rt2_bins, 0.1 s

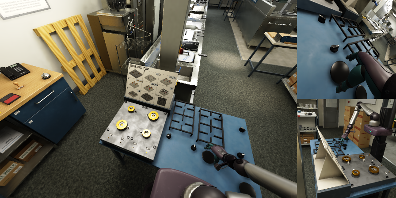R 379 -138 42, 0 0 -100, 86 51 0, 96, tips 15 -10 124, 24 102 126, 6 103 126, -10 40 66, -21 39 59. Base. Camera 15 179 886, 62 23 -75, 35 -94 0

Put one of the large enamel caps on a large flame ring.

0 128 128 128 128 128 128 0 128 128 128 128 128 128 128 128 128 128 128 128 128 128 128 128 128 128
